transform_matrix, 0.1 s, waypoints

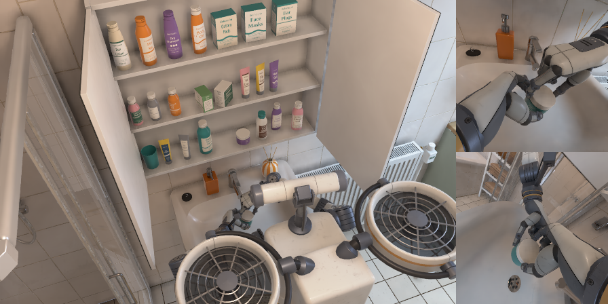R 411 64 1003, -4 22 -97, -10 97 23, 36, tips 15 13 124, 16 84 125, 6 44 63, -10 41 56, -22 42 51. L 408 87 982, 11 -73 -67, -99 -16 0, 52, tips 14 -12 125, 23 -80 125, 4 -78 125, -10 -43 56, -22 -42 51. Camera -607 393 2531, 68 -17 -72, -30 -95 -6
right matrix: -0.994 -0.100 -0.040 0.411 -0.107 0.969 0.223 0.064 0.017 0.226 -0.974 1.003; gripper: 0.036; thumb: 0.015 0.013 0.124; index: 0.016 0.084 0.125; middle: 0.006 0.044 0.063; ring: -0.010 0.041 0.056; little: -0.022 0.042 0.051
left matrix: 0.106 -0.988 0.115 0.408 -0.665 -0.156 -0.731 0.087 0.740 0.001 -0.673 0.982; gripper: 0.052; thumb: 0.014 -0.012 0.125; index: 0.023 -0.080 0.125; middle: 0.004 -0.078 0.125; ring: -0.010 -0.043 0.056; little: -0.022 -0.042 0.051

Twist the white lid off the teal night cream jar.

right matrix: -0.996 -0.083 -0.037 0.411 -0.089 0.970 0.224 0.064 0.017 0.226 -0.974 1.003; gripper: 0.021; thumb: 0.019 0.056 0.111; index: 0.021 0.036 0.109; middle: 0.006 0.045 0.062; ring: -0.011 0.043 0.055
left matrix: 0.104 -0.988 0.117 0.408 -0.631 -0.156 -0.760 0.086 0.769 0.005 -0.640 0.982; gripper: 0.036; thumb: 0.014 -0.011 0.125; index: 0.023 -0.079 0.125; middle: 0.004 -0.077 0.125; ring: -0.010 -0.042 0.056
